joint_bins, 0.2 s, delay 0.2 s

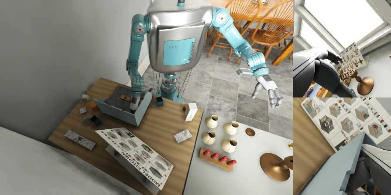R joints 2 18 -2 119 -1 -89 35, 412 -322 114, -7 3 -100, 87 -48 -8, 44, tips 15 14 124, 24 73 126, 7 73 125. L joints 16 47 -7 119 16 -57 37, 546 359 303, 52 5 -85, -85 -8 -52, 96, tips 15 12 123, 21 -106 124, 4 -106 125. Torso joints 391. Base. Camera 863 -250 917, -57 0 -82, 9 99 -6

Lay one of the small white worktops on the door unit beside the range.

128 128 128 127 128 130 128 78 128 128 128 128 128 128 128 128 128 128 128 128 128 128 128 128 255 128 128 128 128 128 128 128 128 128 128 128 128 128
